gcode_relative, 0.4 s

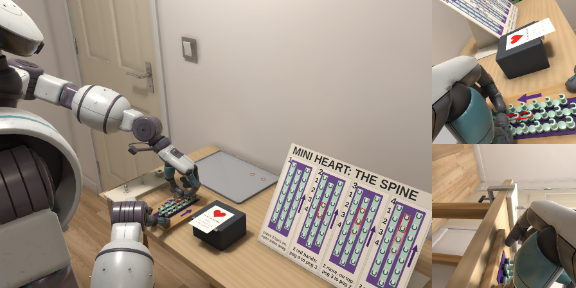R 463 191 29, 76 20 -62, -20 98 7, 43, tips 13 15 151, 21 103 153, 8 55 93. L 588 220 45, 0 -13 -99, -53 84 -11, 0, tips 24 -46 133, 27 -71 135, 9 -54 93. Camera 20 -893 832, 48 76 -44, 83 -55 -5

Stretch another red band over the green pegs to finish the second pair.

T1 G91 G1 X0.0 Y0.0 Z0.0 A0.0 B0.0 C0.0 S41.1
T2 G91 G1 X0.1 Y0.9 Z-1.8 A0.1 B-0.2 C-0.2 S0.0
